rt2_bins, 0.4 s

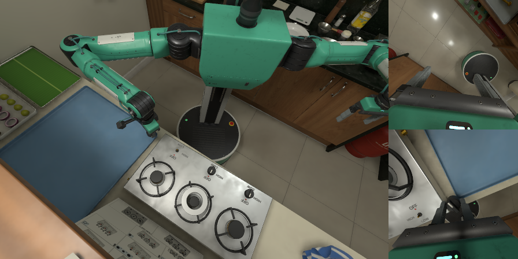R 384 -353 124, -1 -1 -100, -72 -70 1, 35. L 313 504 246, 0 0 -100, 0 -100 0, 110. Base. Camera 727 -186 833, -46 4 -89, -6 100 7

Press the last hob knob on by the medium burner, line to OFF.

0 161 191 136 127 128 94 255 128 128 128 128 128 128 0 128 128 128
